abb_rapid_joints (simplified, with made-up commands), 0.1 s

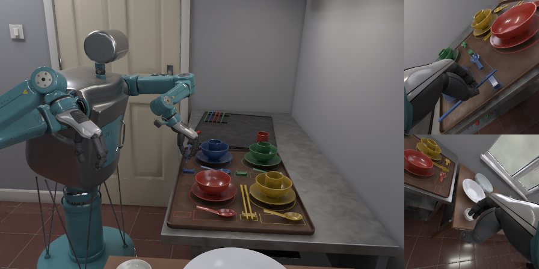R joints 121 115 -63 136 91 -94 38, 331 -467 202, 0 0 -100, 94 -34 0, 48, tips 15 15 124, 21 78 126, 4 78 125. L joints 112 6 -96 108 59 -94 110, 498 -40 56, 0 -3 -100, -99 -12 0, 1, tips 15 -39 124, 21 -55 125, 4 -55 125. Torso joints 157. Base. Camera 731 -1157 553, -15 93 -34, 98 17 3
T_ROB_R: MoveAbsJ [121.3,115.5,-63.0,135.7,91.1,-94.5,37.6], v10, fine, tool0;
T_ROB_R: g_MoveTo 47.7;
T_ROB_R: Set_thumb [15.0,15.4,124.4];
T_ROB_R: Set_index [20.7,77.7,125.8];
T_ROB_R: Set_middle [4.0,78.4,125.3];
T_ROB_L: MoveAbsJ [111.8,6.3,-95.7,108.4,58.6,-94.3,109.9], v10, fine, tool0;
T_ROB_L: g_MoveTo 0.7;
T_ROB_L: Set_thumb [15.1,-39.0,123.8];
T_ROB_L: Set_index [21.2,-54.7,125.3];
T_ROB_L: Set_middle [3.7,-54.9,125.1];
Set_torso [156.8];
Set_base [0.0,0.0,0.0];

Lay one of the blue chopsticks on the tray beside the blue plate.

T_ROB_R: MoveAbsJ [121.4,115.5,-62.9,135.7,91.2,-94.5,37.6], v10, fine, tool0;
T_ROB_R: g_MoveTo 48.0;
T_ROB_R: Set_thumb [15.1,15.1,124.4];
T_ROB_R: Set_middle [4.0,78.7,125.3];
T_ROB_L: MoveAbsJ [108.7,5.0,-98.3,107.4,55.0,-93.1,111.7], v200, fine, tool0;
T_ROB_L: g_MoveTo 0.0;
T_ROB_L: Set_thumb [16.0,-48.9,120.1];
T_ROB_L: Set_index [20.7,-48.5,123.2];
T_ROB_L: Set_middle [4.0,-51.0,123.3];
